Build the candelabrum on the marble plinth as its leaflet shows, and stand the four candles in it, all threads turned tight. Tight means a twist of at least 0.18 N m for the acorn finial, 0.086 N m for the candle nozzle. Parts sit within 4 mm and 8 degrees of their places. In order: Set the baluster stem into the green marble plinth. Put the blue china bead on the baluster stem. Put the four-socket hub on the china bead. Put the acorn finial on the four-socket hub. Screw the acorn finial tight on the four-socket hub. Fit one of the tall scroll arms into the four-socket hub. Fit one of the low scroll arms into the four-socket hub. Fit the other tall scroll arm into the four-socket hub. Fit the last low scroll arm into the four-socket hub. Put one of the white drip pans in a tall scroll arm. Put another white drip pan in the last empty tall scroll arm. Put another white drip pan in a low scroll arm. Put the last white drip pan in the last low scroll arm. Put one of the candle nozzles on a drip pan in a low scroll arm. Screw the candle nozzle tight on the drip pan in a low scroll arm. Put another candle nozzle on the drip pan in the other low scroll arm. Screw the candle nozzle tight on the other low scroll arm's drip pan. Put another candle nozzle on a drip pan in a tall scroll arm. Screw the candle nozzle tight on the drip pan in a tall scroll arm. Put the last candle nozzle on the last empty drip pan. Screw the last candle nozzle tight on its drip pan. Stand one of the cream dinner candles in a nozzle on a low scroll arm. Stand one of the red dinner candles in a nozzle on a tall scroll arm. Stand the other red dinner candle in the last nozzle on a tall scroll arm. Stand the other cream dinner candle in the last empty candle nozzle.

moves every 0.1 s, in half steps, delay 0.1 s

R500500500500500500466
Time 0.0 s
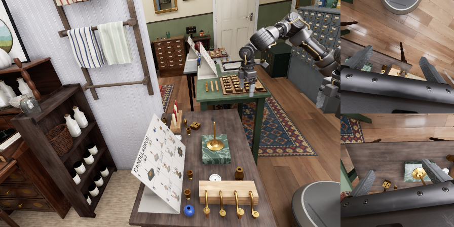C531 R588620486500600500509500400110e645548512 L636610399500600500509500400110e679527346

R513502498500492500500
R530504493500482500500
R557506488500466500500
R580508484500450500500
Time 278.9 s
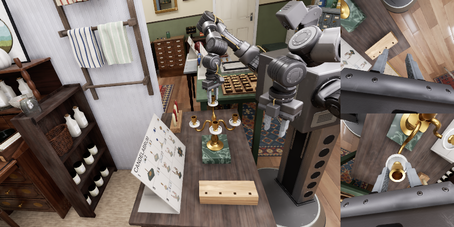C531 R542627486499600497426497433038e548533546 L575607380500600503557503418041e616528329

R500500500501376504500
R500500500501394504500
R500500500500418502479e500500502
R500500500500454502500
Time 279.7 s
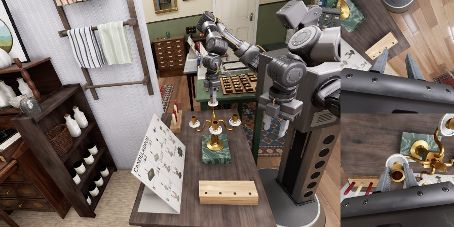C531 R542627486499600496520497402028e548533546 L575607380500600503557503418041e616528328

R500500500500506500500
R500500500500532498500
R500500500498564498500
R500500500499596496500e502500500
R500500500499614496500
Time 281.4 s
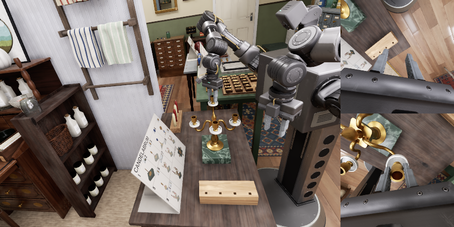C531 R542627486499600497439502579028e548532546 L575607380500600503557503418041e616528329

R500500500499628496500e504496501
R500498500499626496500
R500498500499628496500
R500498500499628496500e502498500
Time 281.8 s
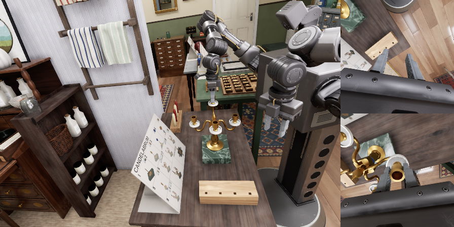C531 R542627486499600497521503598028e549532546 L575607380500600503557503418041e616528329

R500500500497628495500
R500500500497628495500e502496500
R500500498499626496500
R500498498499628496500
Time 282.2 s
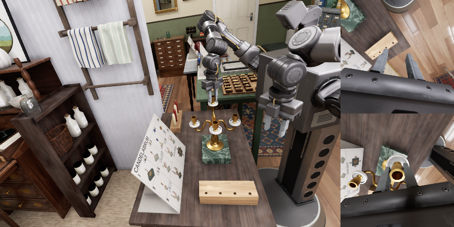C531 R542627486499600496593502535028e549532546 L575607380500600503557503418041e616528329

R500500498499628496500e502500500
R500500500499624496500
R500500500499606496500
R500500500499582496500e502498500
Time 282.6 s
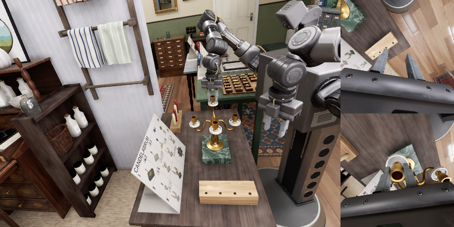C531 R542627486499600497587499452028e549531546 L575607380500600503557503418041e616528328

R500500500498546498500
R500500500500518500500
hold
R500500498500500500500
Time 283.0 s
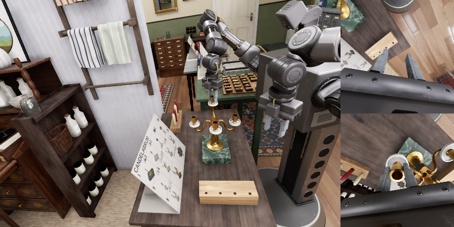C531 R542627486499600497563498422028e549531546 L575607380500600503557503418041e616528328

hold
R500500500500500500510
hold
hold
hold
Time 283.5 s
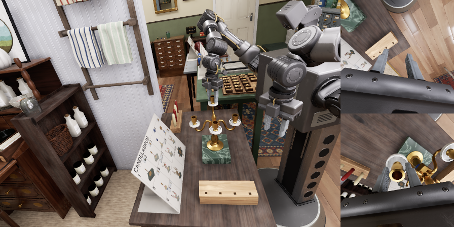C531 R542627486499600497563498422038e549531545 L575607380500600503557503418041e616528328

R502500500500482500500
R502500500500452502500
R500500500500420502500
R500500500501394504500e500500500
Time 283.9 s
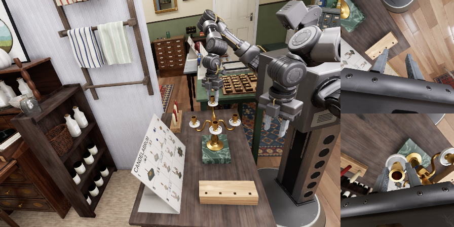C531 R542627486499600497573498432038e549531546 L575607380500600503557503418041e616528328

R500498500501380504500
R500498500501374504500e502498498
R500500500501372504500
R500500500501372504500e500500500
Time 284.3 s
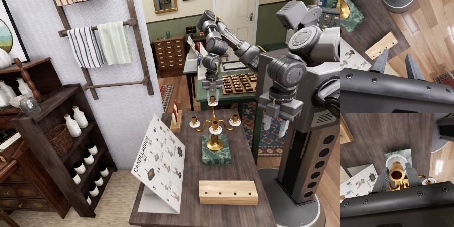C531 R542627486500600497600500492038e549532546 L575607380500600503557503418041e616528328

R500500500501374504500
R500500500499372504500e500498502
R500500500499372504500
R500500500501372506500
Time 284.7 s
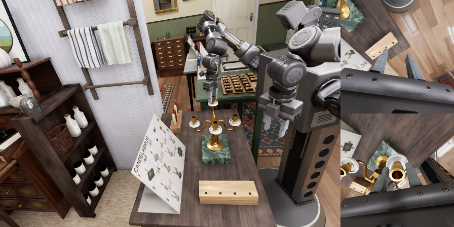C531 R542627486500600497561503579038e549532546 L575607380500600503557503418041e616528329

R500500500501374506500e500502500
R500500500501374504500
R500500500501372504500e502500500
R500500500501372504500
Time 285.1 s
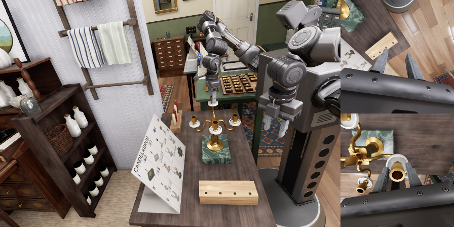C531 R542627486499600497478503598038e548532546 L575607380500600503557503418041e616528328

R502500500501372504500e500498502
R502500500499372504500
R500500500499372504500e500500502
R500500500501374504500
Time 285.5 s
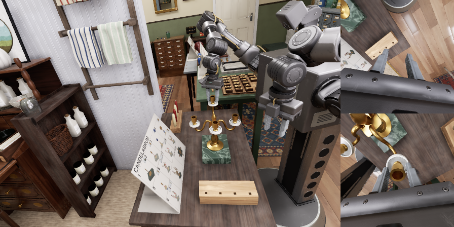C531 R542627486499600497416501555038e548532546 L575607380500600503557503418041e616528328

R500498500501372504500
R500500500501372504500e500502502
R500500500501372504500
R500500500501372506500e502498500
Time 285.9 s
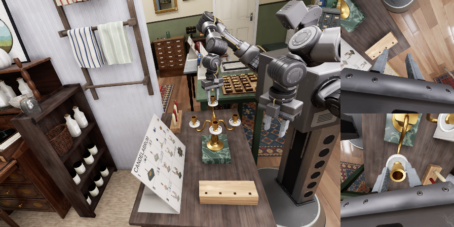C531 R542627486500600497408498460038e548533546 L575607380500600503557503418041e616528328

R500500500499374504500
R500500500501372504500e500500502
R500500500501384504500
R500500500501406504500
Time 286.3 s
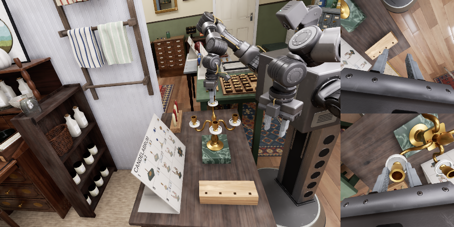C531 R542627486499600496472496404038e548533547 L575607380500600503557503418041e616528329

R500500500500438502479e500498500
R500500500500470500500
hold
hold
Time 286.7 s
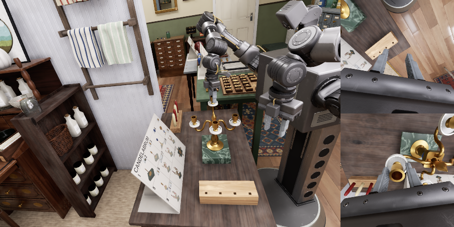C531 R542627486499600496520496402033e548533547 L575607380500600503557503418041e616528328

hold
hold
R500500500500516500500
R500500500500548498500
R500500500500582498500
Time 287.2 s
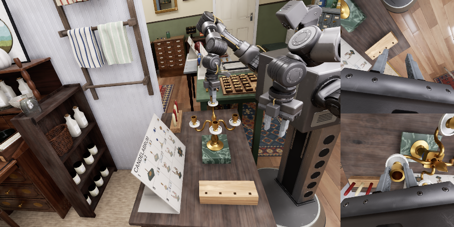C531 R542627486500600496517497401028e548533546 L575607380500600503557503418041e616528328

R500500500499608496500e502498500
R500500500499620496500
R500500500499626496500
R502498500499628496500e504498501
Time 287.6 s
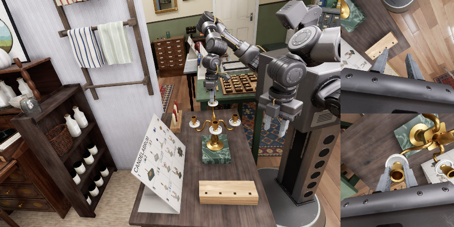C531 R542627486500600496461496408028e548533546 L575607380500600503557503418041e616528328

R500500500499628496500
R500498500499626496500
R500500500499628496500e502498500
R500500500499628496500
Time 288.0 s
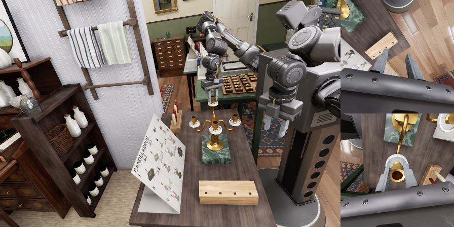C531 R542627486499600497405498470028e548533546 L575607380500600503557503418041e616528328

R502500500499628496500e504494499
R502498500499628496500
R500498500499628496500
R500500500499626496500e502498500
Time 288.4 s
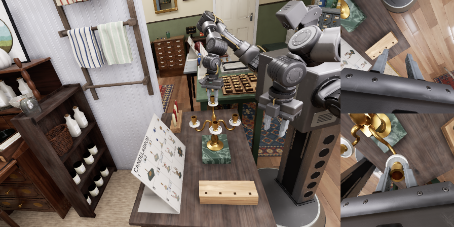C531 R542627486499600497423502564028e548532546 L575607380500600503557503418041e616528328

R500500500499626496500
R502500500499626496500
R500498500499628496500e502498500
R500500500499628496500
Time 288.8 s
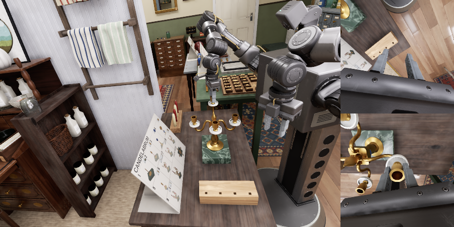C531 R542627486499600497489503599028e548532546 L575607380500600503557503418041e616528328

R500498500499628496500e504496499
R502498500499628496500
R500498500499626496500e504496501
R500500500497626495500
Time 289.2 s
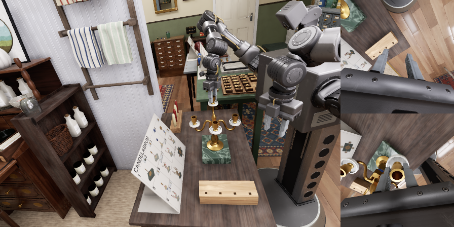C531 R542627486499600497577502563028e549532545 L575607380500600503557503418041e616528329

R500500500497628495500e504496503
R500500498499628496500
R500498498499626496500
R500500500499616496500
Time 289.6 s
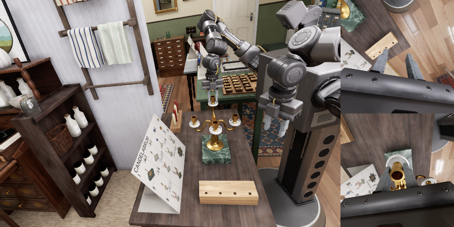C531 R542627486499600497598500481028e549531545 L575607380500600503557503418041e616528328

R500500500498594498500e502498502
R500500500498564498500
R500500500500530498500
hold
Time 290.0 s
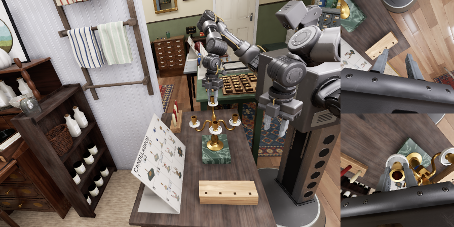C531 R542628486499600497566498425028e549531545 L575607380500600503557503418041e616528328

R500500500500500500500
hold
R502500500500500500510
hold
hold
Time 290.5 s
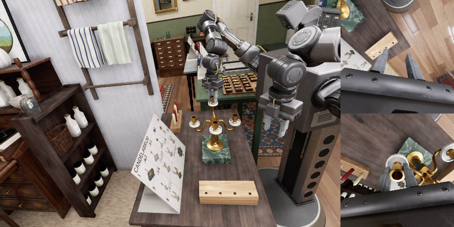C531 R542628486499600497563498422028e549531546 L575607380500600503557503418041e616528328

hold
R500498500500496500500
R500500500500470502500
R500500500500440502500
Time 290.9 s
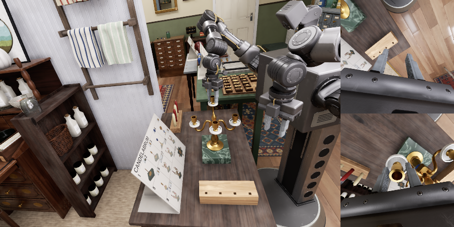C531 R542627486500600497564498423038e549531546 L575607380500600503557503418041e616528328

R500500500502410502500e502498498
R500498500501390504500
R500500500501382504500
R500500500501380504500e498500502
